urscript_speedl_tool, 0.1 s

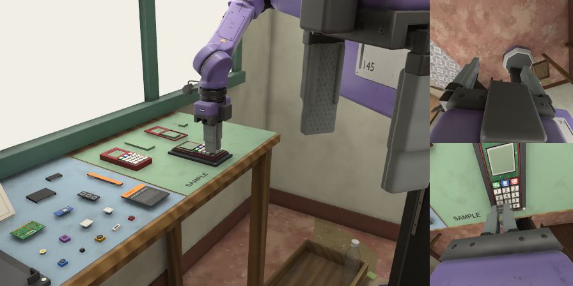R -3 387 941, 1 100 0, 54 0 84, 13. L 103 107 270, 0 100 0, -29 0 96, 94. Base. Camera 432, 0 37 93, 100 -1 0

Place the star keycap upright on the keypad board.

speedl(in_tool([0.001, -0.002, 0.010, 0.00, 0.00, 0.00]), a=5) # right
rq_move(227) # right
speedl(in_tool([0.000, 0.000, 0.000, 0.00, 0.00, 0.00]), a=5) # left
rq_move(0) # left
set_base([0.000, 0.000, 0.00])
